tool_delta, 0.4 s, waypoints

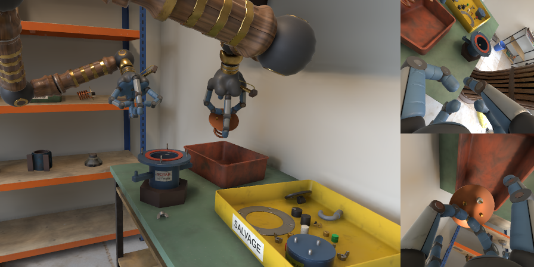R 91 180 1150, -4 89 46, -100 -2 -5, 7, tips 0 -14 163, 115 0 177, 2 13 163, -115 0 177. L -214 182 1138, 35 65 -68, 29 -76 -58, 14, tips 0 0 178, 34 0 132, 0 -34 132, -34 0 132. Base. Camera 401, 1 22 98, 100 -4 0

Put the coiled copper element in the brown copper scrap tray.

R489489511502499501493t500512490i500500500m497483486r500500500 L500501500500500500499t500499500i500500500m500500500r500500500 B500500500
